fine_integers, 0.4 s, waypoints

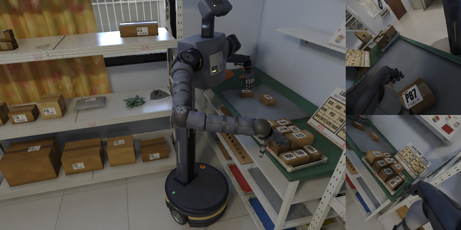R 559 -195 246, 3 13 -99, 23 96 14, 96, tips 15 -12 123, 21 106 124, 4 106 125, -13 107 122, -28 104 102. L 6 664 102, 0 0 -100, -68 73 0, 85, tips 15 3 124, 21 -97 125, 4 -97 125, -12 -97 122, -28 -98 106. Base. Camera 807 -1077 940, -60 61 -52, 73 68 -4
55853,-19491,24568,3611,30996,2137,9600,1500,-1209,12305,2110,10568,12423,396,10635,12531,-1254,10674,12161,-2816,10440,10221,611,66352,10161,11477,-29234,-16,8456,1541,274,12433,2127,-9673,12530,380,-9692,12535,-1248,-9711,12178,-2798,-9758,10590,0,0,0

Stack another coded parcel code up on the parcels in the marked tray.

55873,-19483,24567,3610,30996,2134,9600,1492,-1200,12307,2112,10562,12425,393,10631,12533,-1256,10666,12164,-2816,10434,10224,753,66244,4195,11347,-29279,-22,8414,1547,268,12436,2122,-9684,12529,384,-9711,12535,-1244,-9730,12175,-2793,-9806,10536,1,6,0
